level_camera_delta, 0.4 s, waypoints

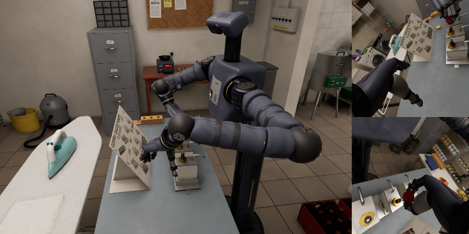R 5 565 962, 0 100 0, 67 0 -74, 29, tips 15 26 124, 24 69 126, 5 69 125, -10 42 56, -22 42 51. L -54 495 609, 0 100 0, 70 0 -71, 96, tips 15 12 123, 21 -106 124, 4 -106 125, -13 -107 122, -28 -104 102. Base. Camera 807, -1 46 89, 100 2 0

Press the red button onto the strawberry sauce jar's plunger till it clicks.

R501507499499499499486t502524492i498487497m500489496r500500500l500500500 L499500501 B500500500
